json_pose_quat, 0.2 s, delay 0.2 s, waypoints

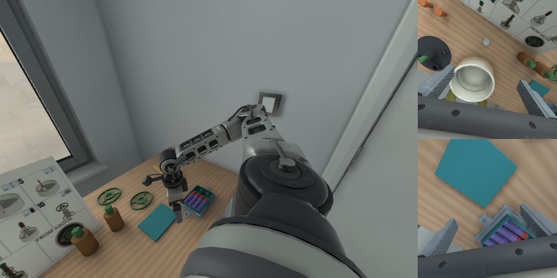R 329 -352 858, 0 0 -100, 67 -74 0, 110. L 494 15 1061, 0 0 -100, 15 -99 0, 110. Base. Camera 77 -83 1334, 36 -80 -48, -91 -40 0
{"right": {"position": [0.329, -0.352, 0.858], "rotation": [0.001, 0.933, 0.359, 0.001], "gripper": 0.110}, "left": {"position": [0.494, 0.015, 1.061], "rotation": [0.000, 0.997, 0.076, -0.001], "gripper": 0.110}, "base": [0.000, 0.000, 0.000]}

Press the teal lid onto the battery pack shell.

{"right": {"position": [0.350, -0.333, 0.858], "rotation": [0.001, 0.877, 0.481, 0.001]}, "left": {"position": [0.494, 0.014, 1.061]}, "base": [0.000, 0.000, -0.001]}
